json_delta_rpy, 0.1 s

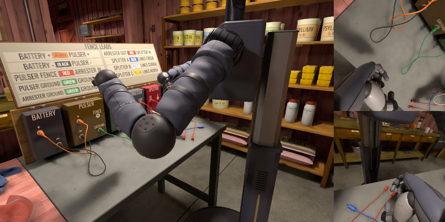R 288 -162 139, -35 -23 -91, -54 84 0, 16, tips 17 25 106, 17 69 108, 7 43 74, -10 41 66, -22 39 59. L 405 195 194, -27 -83 -48, -29 -41 87, 17, tips 17 -25 106, 17 -69 108, 6 -44 74, -10 -40 66, -22 -39 60. Base. Camera 11 823 471, 34 -89 -31, -93 -36 -2

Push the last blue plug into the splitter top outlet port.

{"right": {"grip": 0.18}, "left": {"position": {"x": 0.5, "y": -0.4, "z": -0.2}}, "base": {"forward": 0.0, "left": 0.0, "turn_left": -1.9}}
